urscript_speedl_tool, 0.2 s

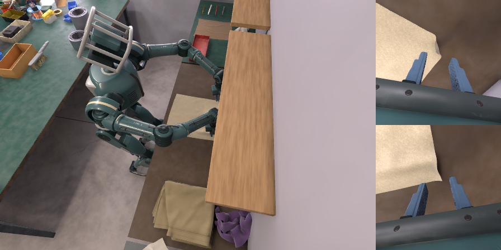R 170 1092 607, 14 99 -2, 98 -14 -10, 40. L 221 1092 885, 13 99 0, 99 -13 10, 40. Base. Camera 1929, 0 85 53, 100 0 0

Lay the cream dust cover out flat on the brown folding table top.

speedl(in_tool([0.000, -0.002, -0.032, -0.20, -0.01, 0.11]), a=5) # right
rq_move(163) # right
speedl(in_tool([0.011, 0.001, -0.033, -0.19, -0.04, 0.46]), a=5) # left
rq_move(162) # left
set_base([0.000, 0.000, 0.00])
